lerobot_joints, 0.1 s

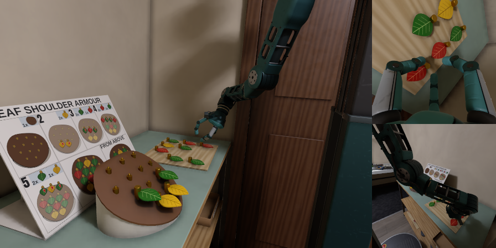R joints 49 18 59 30 -99 -5, 437 -227 59, 59 4 -81, 46 -84 29, 42, tips 0 -29 152, 25 15 153, -26 15 153. Torso joints 816. Base. Camera 99 794 356, 38 -90 -22, -92 -40 5
{"j1.pos": 49.3, "j2.pos": 18.3, "j3.pos": 59.3, "j4.pos": 29.7, "j5.pos": -98.6, "j6.pos": -4.8, "grip.pos": 29, "thumb_x.pos": 0.0, "thumb_y.pos": -29.2, "thumb_z.pos": 152.2, "index_x.pos": 25.2, "index_y.pos": 14.6, "index_z.pos": 152.6, "middle_x.pos": -25.8, "middle_y.pos": 14.9, "middle_z.pos": 152.9, "t1.pos": 815.6, "forward.pos": 0.0, "left.pos": 0.0, "turn_left.pos": 0.0}

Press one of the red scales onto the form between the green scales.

{"j1.pos": 49.2, "j2.pos": 18.6, "j3.pos": 58.2, "j4.pos": 29.5, "j5.pos": -97.7, "j6.pos": -5.0, "grip.pos": 28, "thumb_x.pos": 0.0, "thumb_y.pos": -28.9, "thumb_z.pos": 152.2, "index_x.pos": 24.6, "index_y.pos": 14.4, "index_z.pos": 152.6, "middle_x.pos": -26.1, "middle_y.pos": 15.0, "middle_z.pos": 152.7, "t1.pos": 815.6, "forward.pos": 0.0, "left.pos": 0.0, "turn_left.pos": 0.0}
